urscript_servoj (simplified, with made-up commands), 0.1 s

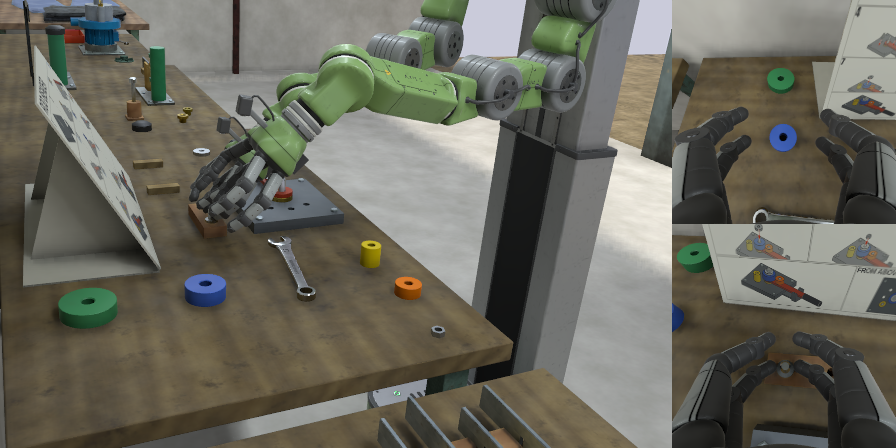R joints -29 18 53 18 143 57 -73, 721 80 947, 71 7 -70, 11 -99 0, 18, tips 19 -16 147, 18 18 146, -18 19 146, -18 -17 147. L joints 14 12 66 25 34 -71 90, 761 309 1043, 72 -5 -70, -6 -100 0, 80, tips 19 48 147, 18 -48 147, -18 -47 147, -18 47 147. Torso joints 758. Base. Camera 1017 1225 1424, -40 -83 -39, -91 41 7
right: servoj([-0.5116, 0.3168, 0.9285, 0.3140, 2.4923, 0.9890, -1.2809])
right: rq_move(218)
right: set_thumb([0.019, -0.016, 0.147])
right: set_index([0.018, 0.018, 0.146])
right: set_middle([-0.018, 0.019, 0.146])
right: set_ring([-0.018, -0.017, 0.147])
left: servoj([0.2398, 0.2163, 1.1531, 0.4446, 0.5927, -1.2326, 1.5715])
left: rq_move(94)
left: set_thumb([0.019, 0.048, 0.147])
left: set_index([0.018, -0.048, 0.147])
left: set_middle([-0.018, -0.047, 0.147])
left: set_ring([-0.018, 0.047, 0.147])
set_torso([0.758])
set_base([0.000, 0.000, 0.0000])

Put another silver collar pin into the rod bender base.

right: servoj([-0.5115, 0.3130, 0.9158, 0.3514, 2.4923, 1.0115, -1.2985])
right: rq_move(235)
right: set_thumb([0.019, -0.012, 0.147])
right: set_index([0.018, 0.013, 0.146])
right: set_middle([-0.018, 0.015, 0.146])
right: set_ring([-0.018, -0.012, 0.147])
left: servoj([0.2398, 0.2160, 1.1789, 0.4161, 0.5919, -1.2290, 1.5694])
left: rq_move(92)
left: set_middle([-0.018, -0.048, 0.147])
left: set_ring([-0.018, 0.048, 0.147])
set_torso([0.755])
set_base([0.000, 0.000, -0.0002])
